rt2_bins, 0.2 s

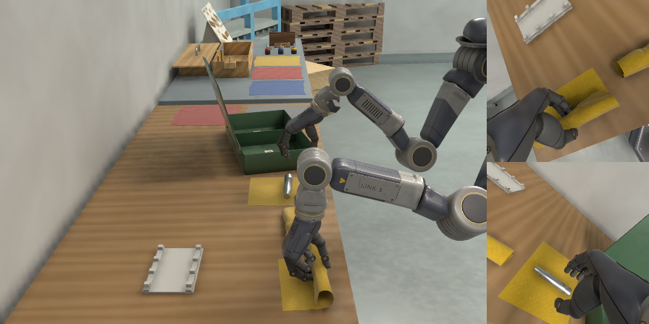R 575 -116 952, -1 0 -100, 100 0 -1, 50, tips 15 14 124, 21 79 126, 4 79 125, -12 80 122, -28 81 109. L 550 345 882, -53 -7 -85, -84 -11 53, 22, tips 15 -29 125, 24 -66 126, 6 -67 125, -10 -43 56, -22 -42 51. Base. Camera 621 1350 1542, 7 -92 -38, -100 -6 -4

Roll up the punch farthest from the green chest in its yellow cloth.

0 128 128 128 128 128 128 122 128 128 128 128 128 128 128 128 128 128 128 128 128 128 128 132 128 125 128 128 128 236 128 128 128 128 128 128 128 128 128 128 128 128 128 128 128 128 128 128
